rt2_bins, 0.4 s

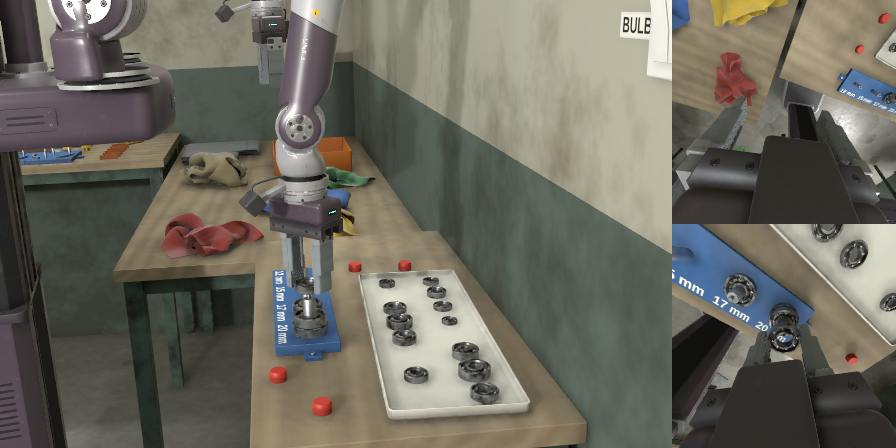R 303 -254 96, 0 0 -100, 58 -81 0, 41. L 361 249 333, 0 0 -100, 0 -100 0, 94. Base. Camera 82 -1241 473, 25 93 -28, 96 -27 -4

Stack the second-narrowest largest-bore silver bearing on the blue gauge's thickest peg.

0 127 128 115 128 128 128 177 128 128 128 128 128 128 0 128 128 128
